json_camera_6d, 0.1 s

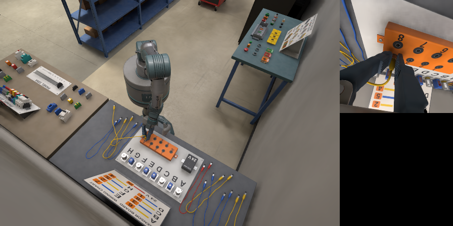R -153 170 1313, -28 84 47, 85 44 -28, 12. Base. Camera 1254, 5 -55 -84
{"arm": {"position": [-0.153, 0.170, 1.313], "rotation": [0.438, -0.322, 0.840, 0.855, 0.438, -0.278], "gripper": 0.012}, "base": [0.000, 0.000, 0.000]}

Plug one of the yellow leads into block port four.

{"arm": {"position": [-0.153, 0.172, 1.316], "rotation": [0.442, -0.331, 0.834, 0.855, 0.437, -0.280], "gripper": 0.000}, "base": [0.000, 0.000, 0.000]}
